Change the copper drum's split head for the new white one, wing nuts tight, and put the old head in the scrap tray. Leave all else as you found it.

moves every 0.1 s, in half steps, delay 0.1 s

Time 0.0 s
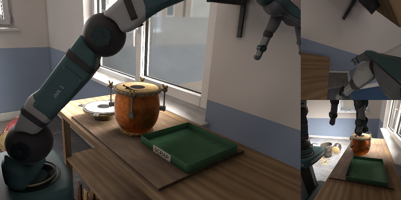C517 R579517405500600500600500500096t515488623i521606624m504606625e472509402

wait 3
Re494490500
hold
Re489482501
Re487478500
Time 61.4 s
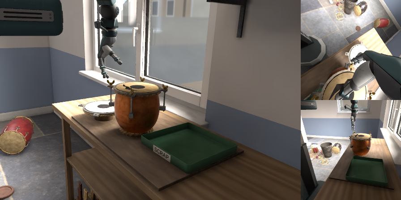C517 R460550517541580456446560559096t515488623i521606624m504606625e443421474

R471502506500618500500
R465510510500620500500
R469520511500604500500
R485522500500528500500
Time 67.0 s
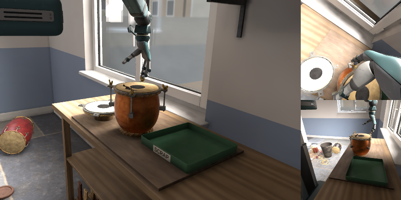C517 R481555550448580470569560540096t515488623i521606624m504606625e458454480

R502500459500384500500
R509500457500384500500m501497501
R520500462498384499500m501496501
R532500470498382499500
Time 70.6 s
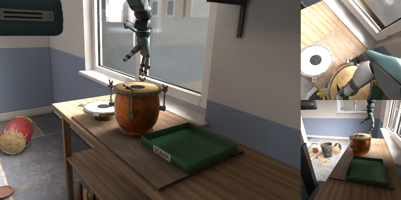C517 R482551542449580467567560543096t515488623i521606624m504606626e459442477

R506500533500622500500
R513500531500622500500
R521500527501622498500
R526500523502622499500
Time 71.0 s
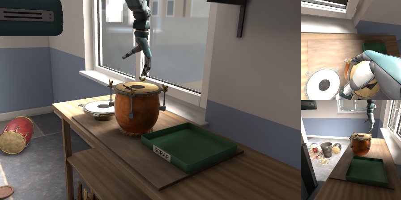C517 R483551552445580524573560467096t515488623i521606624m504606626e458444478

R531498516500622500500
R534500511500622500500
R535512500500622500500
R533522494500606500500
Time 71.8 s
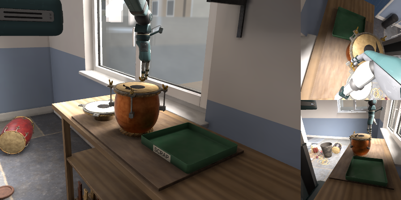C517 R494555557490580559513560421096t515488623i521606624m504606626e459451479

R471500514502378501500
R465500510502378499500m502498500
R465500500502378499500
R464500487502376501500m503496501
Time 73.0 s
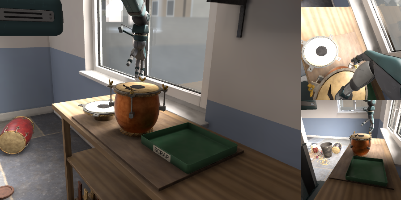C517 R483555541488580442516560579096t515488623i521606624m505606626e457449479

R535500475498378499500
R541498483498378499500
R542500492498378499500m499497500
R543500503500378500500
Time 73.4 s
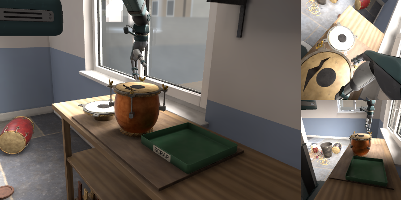C517 R492555538538580454450560562096t515488623i521606624m505606626e458448478

R542500513500378500500
R539498523500378500500
R532500531500378500500m498497500
R526500537500378500500
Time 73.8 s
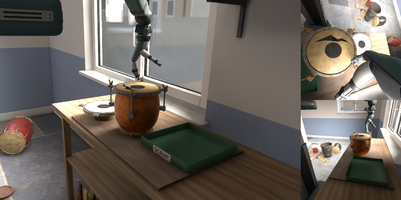C517 R500555541560580493421560509096t515488623i521606624m505606625e459449478

R516500543500378500500
R508500542500388500500m499497501
R501500530502428499500
R500500513502472499500
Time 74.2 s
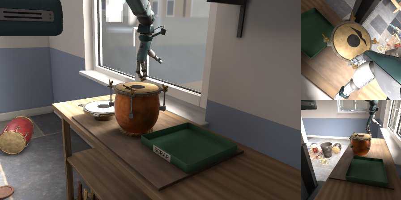C517 R503555551544580540441560445096t515488623i521606624m504607625e460454478

hold
Rm499496501
R500498500500510500500
R504492487500552500500
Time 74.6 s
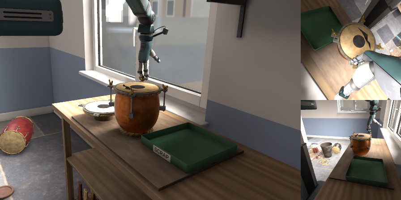C517 R503555553538580546449560438096t515488623i521606624m504607625e460454478

R508488473500596500500
R505482464502618499500
R497482461502624499500
R488484463500624500500
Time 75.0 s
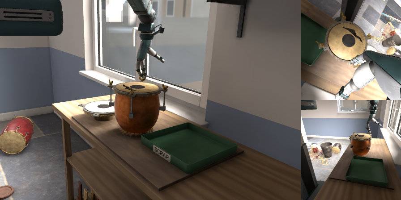C517 R505552546559580513422561483096t515488623i521606624m503605626e461449478

R481492465499624502500m500501500
R473496471499622502500m501503499
R468498475500622500500
R463498484500622500500
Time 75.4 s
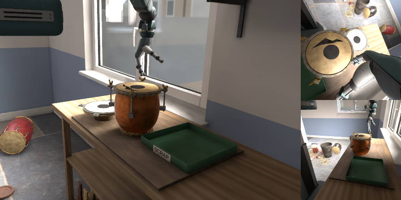C517 R501551538551580468433560543096t515488623i521606624m503604626e461447477

R463500493500622500500
R460502500500622500500
R462500507500622500500
R466498515500622500500
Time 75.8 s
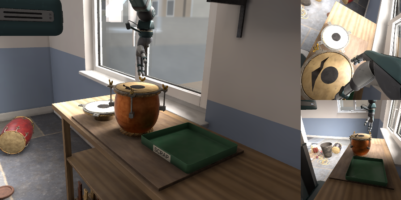C517 R490551535500580440500560580096t515488623i521606624m504606625e460443477

R471500520500622500500
R475500526500624500500
R482500532500622500500
R489500534500622500500
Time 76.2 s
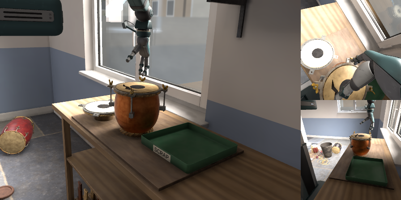C517 R483550540458580457556560557096t515488623i521606624m504606625e459442477

R498500535500622500500
R506500535500622500500
R513500533500620500500
R519500527500620500500
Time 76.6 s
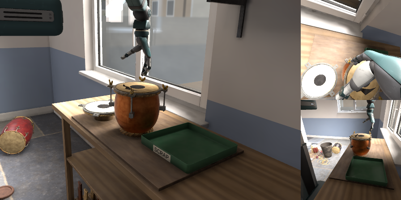C517 R481550549440580506579560492096t515488623i521606624m504606625e458443477

R525500522500622500500
R533500516502622499500
R537500509502622499500
R538510499500624500500
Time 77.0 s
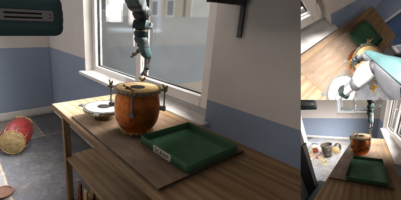C517 R487550556466580550545560434096t515488623i521606624m504606625e458444478

R533522495499606502500
R515524500500524500500
R496516511500434500500
R485506516500388500500
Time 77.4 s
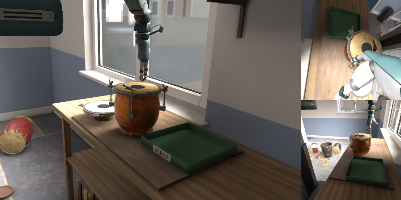C517 R495554556501580560499560420096t515488623i521606624m504606625e459449479

R478502518500378500500
R473500515500378500500
R465502510502378501500
R463500499502378499500m502497501
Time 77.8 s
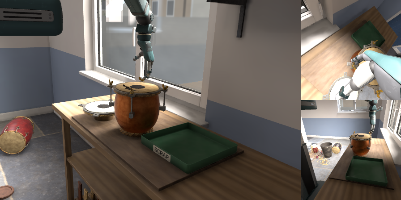C517 R489555558455580540559560445096t515488623i521606624m503608624e459454479

R464500487502376499500
R470500476502378501500m503495502
R476500470500378500500
R484500464500378500500m502494502
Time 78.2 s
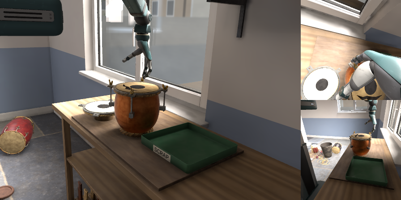C517 R481555554440580492579560511096t515488623i521606624m504610624e458454480

R493500460500376500500m501494501
R502500459500378500500m501494501
R510498459500378500500
R521498465500378500500m500495501
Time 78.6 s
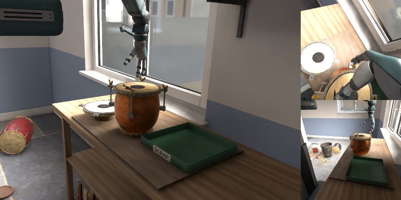C517 R481555543475580446533560573096t515488623i521606624m505607625e457450479

R529500467498378499500
R535500475498378499500
R541498483498378499500
R544500493498380499500m499496500
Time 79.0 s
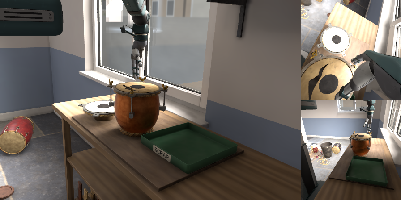C517 R488555538521580444473560575096t515488623i521606624m505606626e458448479

R543500503500380500500
R541500515500378500500m498497500
R539498523500378500500
R532500531500378500500
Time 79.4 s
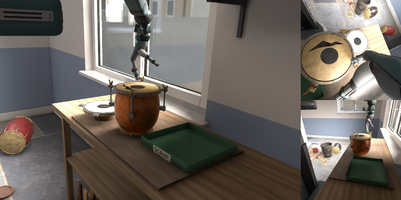C517 R498555540557580480425560527096t515488623i521606624m505605625e459448478

R524500537500378500500m498497501
R514500542500380500500
R508500542500386500500
R503500530502428499500
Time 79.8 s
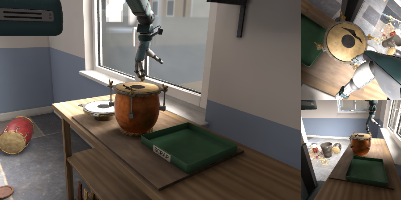C517 R503555549551580531432560458096t515488623i521606624m504607625e460452478

R502500513502472499500
hold
hold
R504494487500550500500m500496501
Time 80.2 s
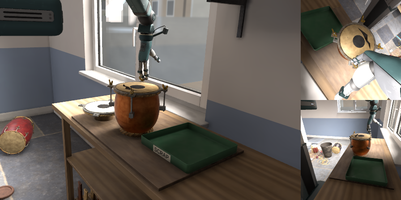C517 R503555553538580546449560438096t515488623i521606624m503607625e460454478

R509486471500600500500
R505482464501624498500
R497482461501626498500
R488484463500624500500m500497500
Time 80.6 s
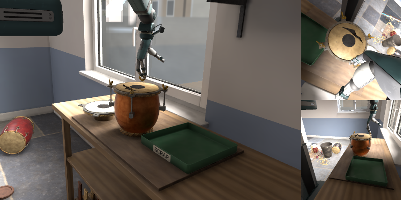C517 R505552547557580519424560475096t515488623i521606624m504605626e461451478

R481490467500622500500m500500499
R473496471500622500500m500503499
R468500475500622500500
R464500482500622500500
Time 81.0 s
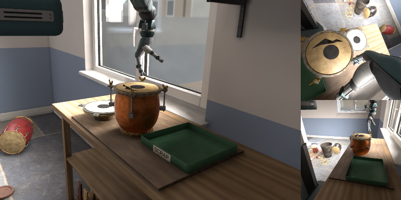C517 R501550538551580468433560543096t515488623i521606624m504604625e461447477

R463498491500622500500
R461500498500622500500
R462500507500622500500
R466500517500622500500
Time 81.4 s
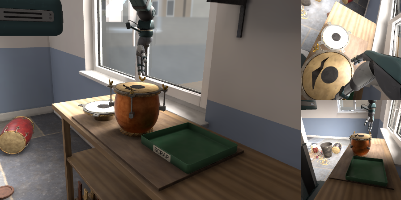C517 R491550535507580440491560579096t515488623i521606624m504606625e460443476

R468500522500622500500
R475500528500622500500
R482500532500622500500
R491500535500622500500
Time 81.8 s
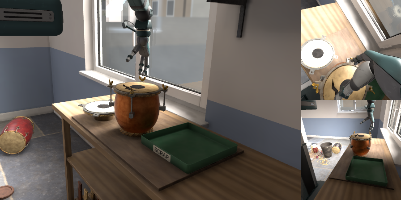C517 R482550541453580462562560551096t515488623i521606624m504606625e459442477

R498500535500622500500
R506500533500622500500
R511500531500622500500
R518500529500622500500
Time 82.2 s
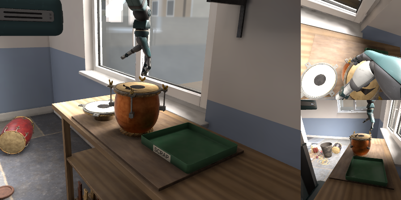C517 R482550550441580512578560484096t515488623i521606624m504606625e458443477

R526500525500622500500
R533500516502622499500
R535500509502622499500
R536510499500622500500
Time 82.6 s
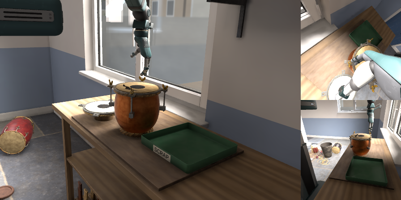C517 R488550556467580550545560434096t515488623i521606624m504606625e458444478

R533522494499606502500
R516524501500524500500
R498516512500434500500
R485506516500388500500
